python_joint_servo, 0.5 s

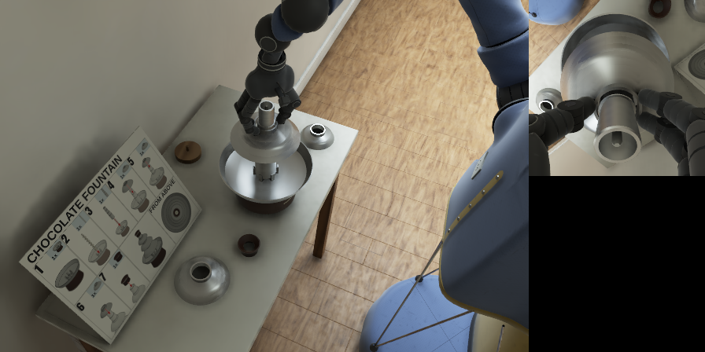R joints 139 18 -117 111 -67 36 141, 658 -8 285, 6 -5 -100, 78 62 2, 49, tips 0 -37 176, 15 34 178, -15 36 178. Torso joints 458. Base. Camera 383 846 1169, 20 -60 -77, -95 -32 1
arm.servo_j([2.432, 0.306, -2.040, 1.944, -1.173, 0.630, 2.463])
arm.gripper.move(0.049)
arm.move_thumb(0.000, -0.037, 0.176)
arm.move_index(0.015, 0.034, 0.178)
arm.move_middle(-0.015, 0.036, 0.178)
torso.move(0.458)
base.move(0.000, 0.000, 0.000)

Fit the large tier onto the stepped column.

arm.servo_j([2.387, 0.307, -2.049, 1.980, -1.145, 0.561, 2.501])
arm.gripper.move(0.034)
arm.move_thumb(0.000, -0.022, 0.172)
arm.move_index(0.015, 0.024, 0.176)
arm.move_middle(-0.015, 0.023, 0.175)
torso.move(0.459)
